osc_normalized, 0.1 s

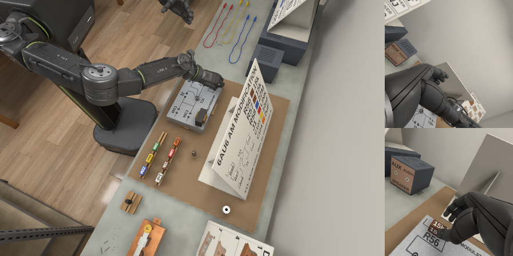R 671 -16 98, 21 30 -93, 98 -9 19, 24, tips 13 19 104, 19 57 105, 3 55 106, -9 36 48, -19 35 44. L 492 85 327, 17 -98 12, -97 -14 18, 81, tips 13 10 103, 18 -89 104, 3 -89 105, -11 -90 102, -24 -88 86. Base. Camera 714 -563 820, -12 40 -91, 97 23 -2

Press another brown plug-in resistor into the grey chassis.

[-0.039, -0.124, 0.024, -0.001, -0.002, -0.008, 0.01, 0.000, 0.000, 0.000, 0.000, 0.000, 0.000, 0.000, 0.000, 0.000, 0.000, 0.000, 0.000, 0.003, -0.003, 0.007, 0.000, 0.000, 0.000, 0.000, 0.000, 0.000, -1.00, 0.000, 0.000, 0.000, 0.000, 0.000, 0.000, 0.000, 0.000, 0.000, 0.000, 0.000, 0.000, 0.000, 0.000, 0.000, 0.000, 0.000, 0.000]
